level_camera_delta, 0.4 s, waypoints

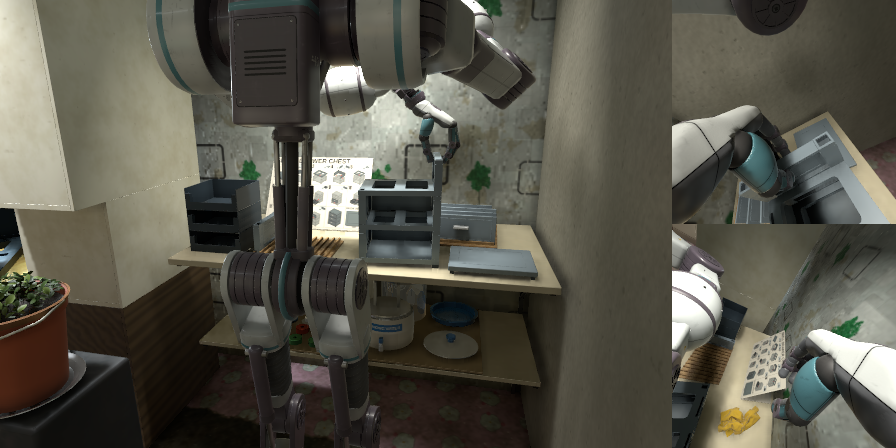R 221 -65 1616, 0 100 0, -84 0 54, 38, tips 22 29 153, 30 87 155, 6 87 154. L 302 181 1382, -1 100 0, -99 -1 15, 19, tips 21 -37 153, 30 -76 155, 6 -76 154. Base. Camera 1253, -1 27 96, 100 3 0

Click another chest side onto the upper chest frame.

R500499500500500500501t500500500i500500500m500499500 L498472500500500500507t500503500i500496500m500496500 B500500500
